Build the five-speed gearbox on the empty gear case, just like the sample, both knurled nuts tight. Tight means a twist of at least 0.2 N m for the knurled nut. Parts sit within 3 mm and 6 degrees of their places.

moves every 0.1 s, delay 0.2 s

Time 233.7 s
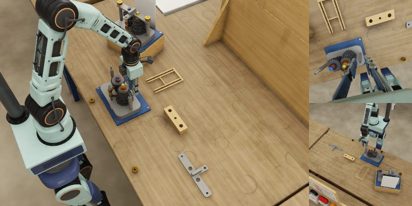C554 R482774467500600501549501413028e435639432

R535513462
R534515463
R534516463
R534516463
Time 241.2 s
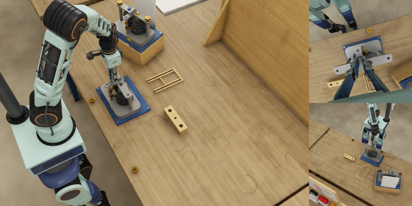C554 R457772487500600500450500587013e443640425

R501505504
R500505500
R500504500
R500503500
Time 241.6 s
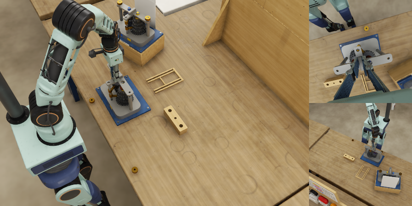C554 R457774488500600500450500587013e445642427

R500503500
R500503499
R500504500
R499506500
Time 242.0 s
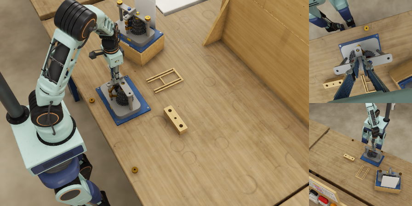C554 R457776488500600500451500587013e446643428

R500507500
R500508500
R500507500
R500504500
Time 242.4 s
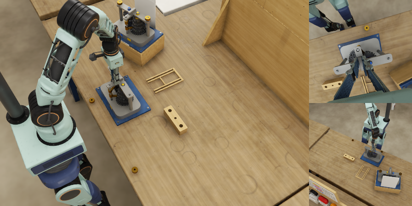C554 R457779488500600500450500587013e448644430

hold
hold
R500500500500500500510
hold
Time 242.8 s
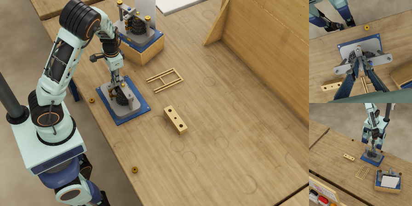C554 R457780488500600500451500587013e449645431

hold
hold
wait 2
R501487495500503500518
R503477488500506500500
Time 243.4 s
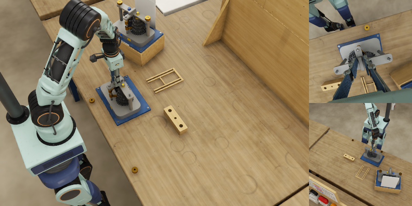C554 R457780488500600500451500587023e449645431

R506481471500513500500
R510491455500520500500
R513498447500524501500
R513501445500525501500
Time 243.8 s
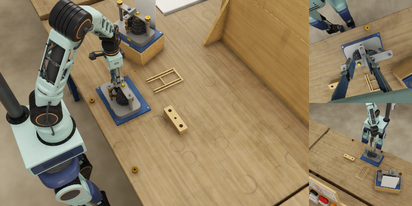C554 R459773480501600500464500593041e439638421

R512506447499524500500
R512511448499524500500
R512517450499523500500
R512522451499522500500
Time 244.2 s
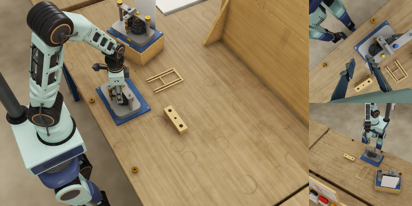C554 R465775456500600501499499600041e432635413

R511524453499521500500
R511525452499522500500
R511526452499522499500
R511526453499521499500
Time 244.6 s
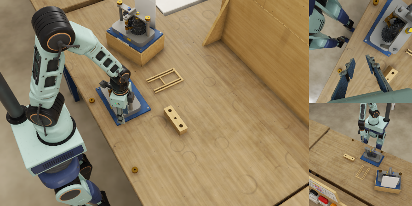C554 R471786432499600501537499593041e440637408

R511525453498521500500
R512525453498522500500
R513525454499522499500
R512524455499520499500
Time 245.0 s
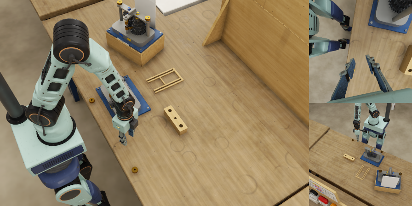C554 R475796414499600501562500579041e452644402

R510520462499517500500
R508515472499512500500
R504508485499506499500
R501502495499502499500
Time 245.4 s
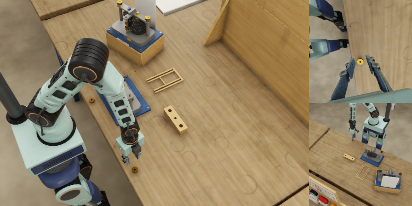C554 R479806397499600501581500558041e460651392

hold
hold
R502511499
R503521498
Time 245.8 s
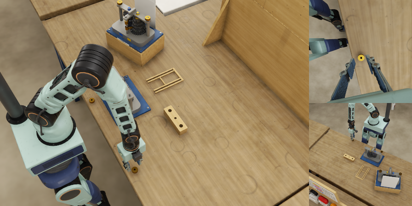C554 R480807394500600501583499555041e461651392

R503524498
R501519499499500500500
R500512500
R501506501
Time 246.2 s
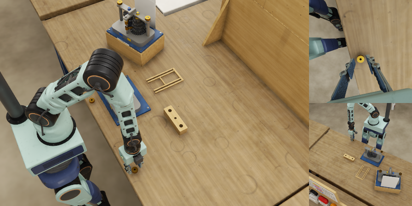C554 R481816393500600500583500556041e470659394

R500502500
hold
hold
R500500500500500500460
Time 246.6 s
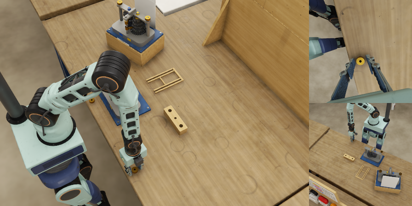C554 R481817394500600500583500555041e472660395

R500500500500500500460
R500500500500500500460
hold
hold
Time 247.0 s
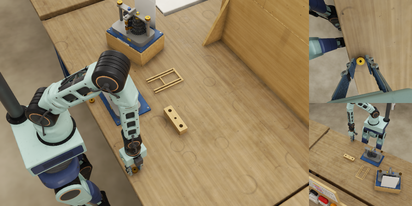C554 R481817394500600500583500556027e472660395

hold
hold
hold
R500489503500497500500
R499477509500493500500
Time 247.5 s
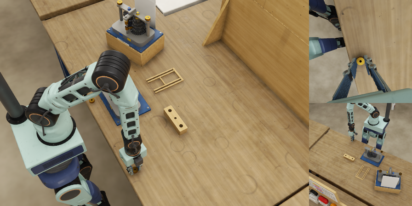C554 R481817394500600500583500556026e472660395

R497471522500483500500
R496471534500474500500
R496472540500469501500e474479516
R496473542501468501500e475482511
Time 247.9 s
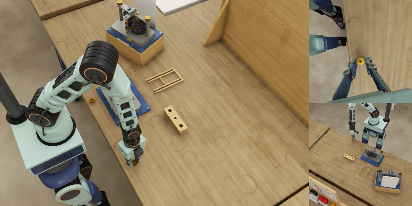C554 R480806402501600499568500574026e462650400

R496474543501467501500e476484507
R496474543501467500500
R496474542501468501500
R496474542501468501500
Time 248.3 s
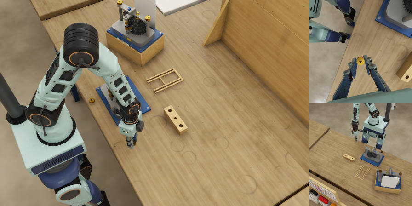C554 R478794421501600499525501597026e450643405

R497475542501468501500
R497475543501468501500
R497474543502468501500
R497475543502467501500
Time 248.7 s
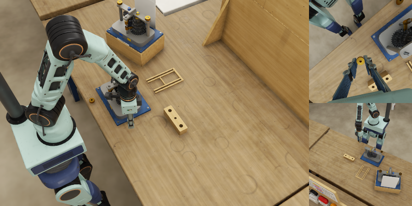C554 R476783439500600499477501597026e443639407

R497478544501466501500
R496483545501467501500
R497491538501472500500e521509497
R498499526501480500500e527513492
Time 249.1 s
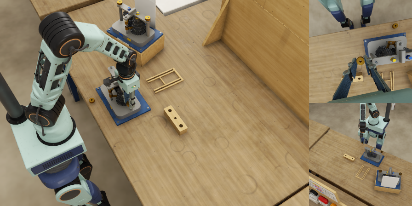C554 R474773460500600499429501570026e442639409

R500501514501489500500e518510494
Re506504498
hold
hold
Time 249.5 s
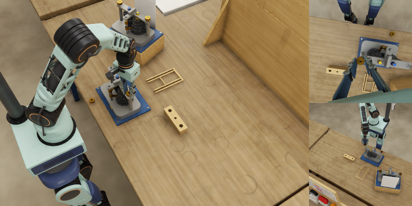C554 R474773466500600500419500559026e450642407

hold
hold
R500503508
R501507514
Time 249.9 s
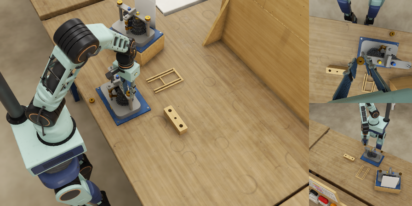C554 R474773466500600500420500559026e450642407

R501509511
R500508504
R499508500
R500508500
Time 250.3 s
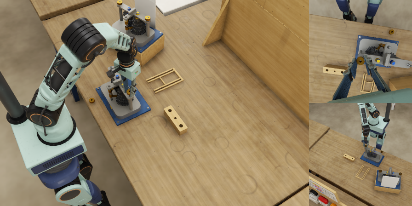C554 R474776470500600500420500560026e454645410

R500506500
hold
hold
hold
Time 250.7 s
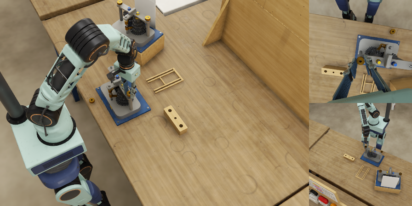C554 R474779470500600500420500559026e456646411

R500502500
R500504500500504500500
R500503500500525500500
R500503500500547500500
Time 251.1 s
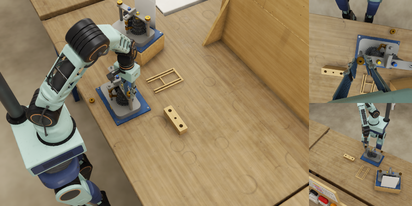C554 R474779470500600500421500561026e456646411

R500503499500557500500
R500503499500560500500
R500503499499560500500
R500503499499561500500
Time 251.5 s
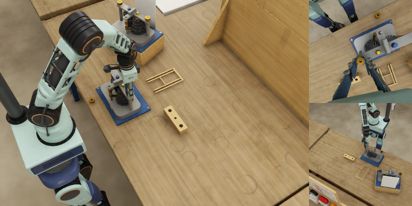C554 R474779470500600501486499599026e450643417

R500503499499561500500
R500503499499561500500
R500503498499560500500
R500503498499560500500
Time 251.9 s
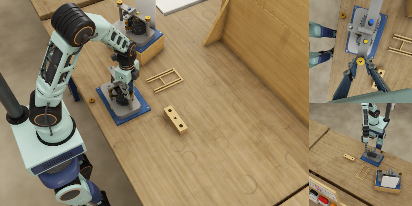C554 R474779470500600501569499573026e445641422

R500503498499560500500
R499503498499560501500
R499503498499559501500
R499503498498559501500
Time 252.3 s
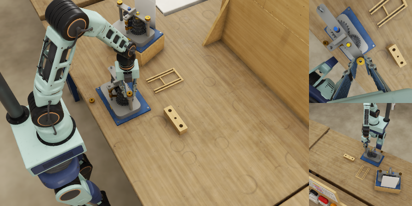C554 R474779470501600501600500492026e440640427

R499503498499560501500
R498503498499560500500
R498503498499560500500
R498503498499560501500
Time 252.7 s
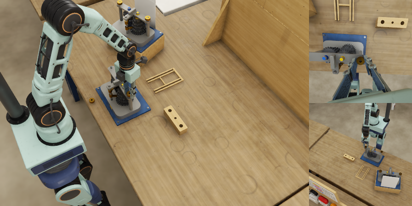C554 R474779470501600501557500418026e437640431

R498503499499561501500
R498503499499561501500
R498503499499560500500
R498503499499560500500
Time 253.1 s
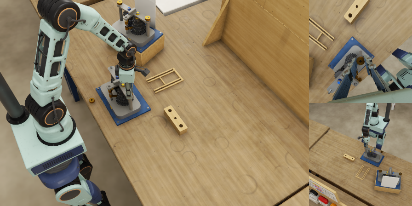C554 R474779470500600501472501404026e433640435

R498503500499560501500
R498503500499561501500
R498503500499559500500
R498503500499559500500
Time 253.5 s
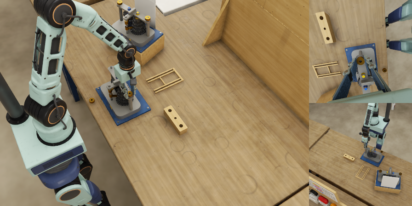C554 R474779470500600501404501472026e430640439

R499503500499560501500
R499503500499559501500
R499503500499559500500
R499503500499556500500e486506521
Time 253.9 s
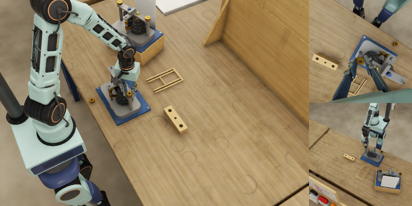C554 R474779470500600500412500547026e426641444

R499503500499535500500
R500503500499513500500
R500503500
hold
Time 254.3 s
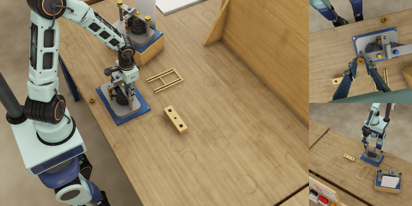C554 R474779470500600500448500585026e422642449

R500503500500500500511
hold
hold
hold
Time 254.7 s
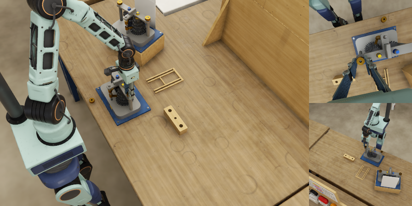C554 R474780470500600500448500586036e422642449

R499500500500496500500
R500500500500475500500
R500500500500453500500
R500499500500443500500
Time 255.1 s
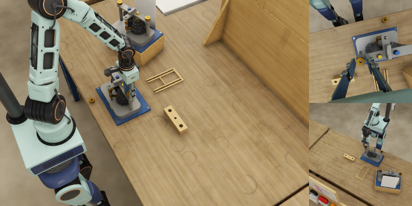C554 R474780470500600500435500576037e423642448

R500499500500442500500
R500500500501441501500
R500500500501441501500
R500500500501442500500
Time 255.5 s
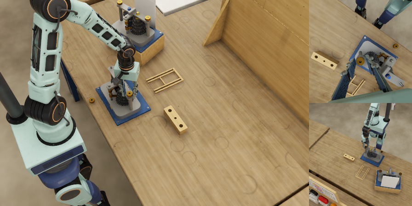C554 R474780470500600500400500500037e427641443

R500500500500441500500
R500500500500442501500
R500500500500442501500
R500499500501441500500
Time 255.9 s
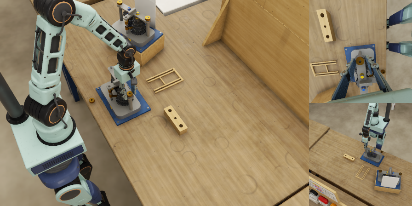C554 R474780470500600500446500416037e431640439

R500499500501441500500
R500500499500440501500
R500500500500441501500
R500500500501441501500
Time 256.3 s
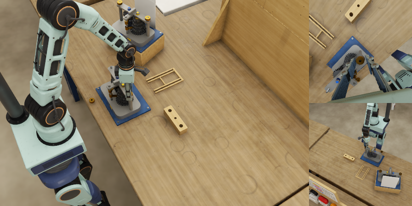C554 R474780470500600500521500402037e434640435

R500500500501441500500
R500500499500441500500
R500500500500441500500
R500500500501442501500
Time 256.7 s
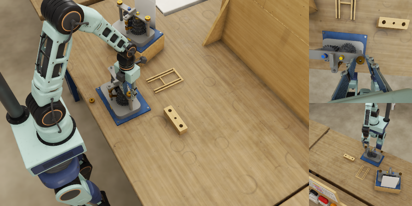C554 R474780470500600500589500455037e438640431

R500500500501442501500
R500500500500441500500
R500500500500441500500
R500500500500441500500
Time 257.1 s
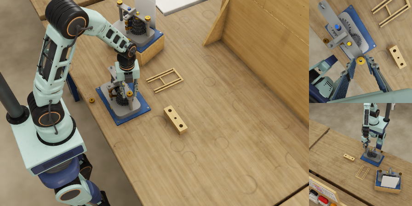C554 R474780470500600500592500540037e442640427

R501500500501441500500
R500500500501441501500
R500500500500441501500
R500500500500442500500
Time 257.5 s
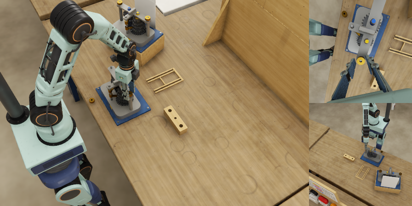C554 R474780470500600500526500597037e446641422

R500499500501441500500
R500499500501442501500
R500500500500446501500
R501501500500466500500
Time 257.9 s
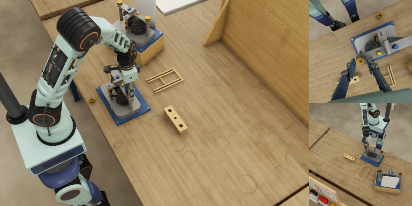C554 R474779470500600500441500581037e452643416

R500500500
hold
hold
R500500500500500500463
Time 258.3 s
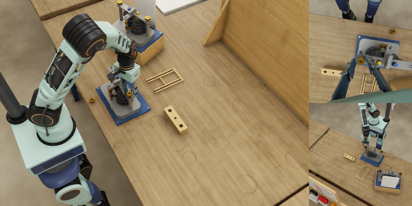C554 R474779470500600500420500560037e454645414

hold
hold
hold
hold
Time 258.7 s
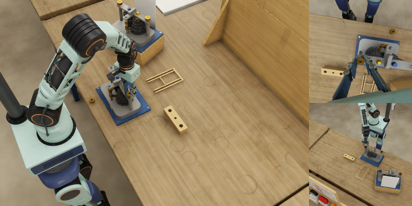C554 R474779470500600500420500560027e454644414

hold
R500500500500504500500
R500501500500525500500
R500501500500547500500
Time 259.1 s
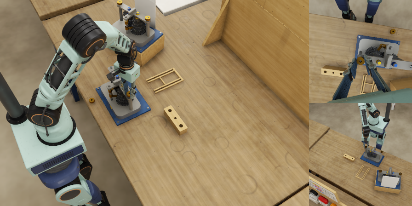C554 R474779470500600500424500565026e453644414

R500501500500557500500
R500501499500559500500
R500501499499559499500
R500501499499559499500
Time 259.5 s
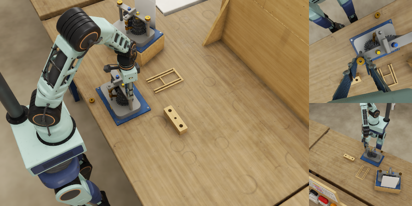C554 R474779470500600501488499599026e448642419

R500501499499560500500
R500501499499560500500
R500501498499559500500
R500501498499559500500
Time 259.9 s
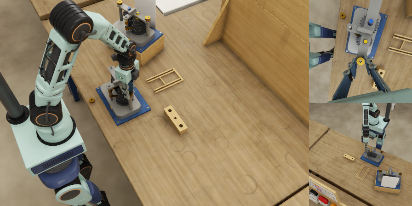C554 R474779470500600501569499572026e443640425

R500501498499558500500
R499501498498559500500
R499501498498559501500
R499501498499560501500
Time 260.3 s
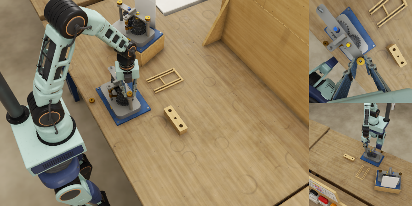C554 R474779470501600501600500492026e439640429

R499501498499559500500
R498501498499559500500
R498501498499559500500
R498501498499559500500
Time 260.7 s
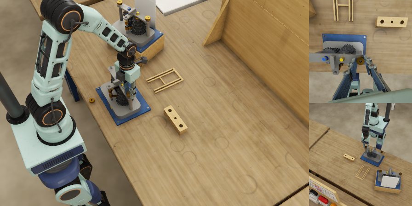C554 R474779470500600501556500417026e436639433

R498501499499558501500
R498501499499558501500
R498501499499558500500
R498501500499560500500
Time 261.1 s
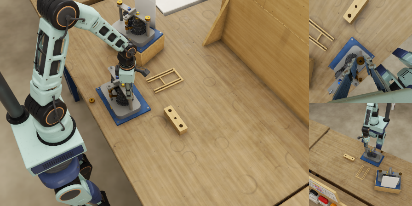C554 R475779470500600501472501404026e433640436

R498501500499560500500
R498501500499558501500
R498501500499559501500
R498501500499559501500
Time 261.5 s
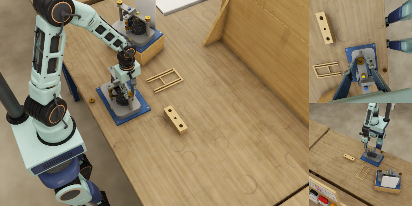C554 R474779470500600501408501462026e429640440

R499501501499558500500
R499501501499559500500
R499501501499559500500
R499501500500554500500e485507518
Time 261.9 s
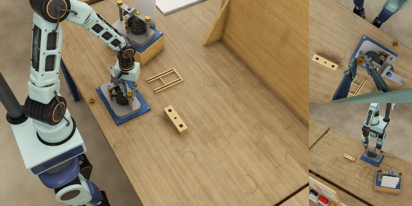C554 R474780470500600500412500548026e425641445

R500501500500534500500
hold
hold
R500501500499500500500
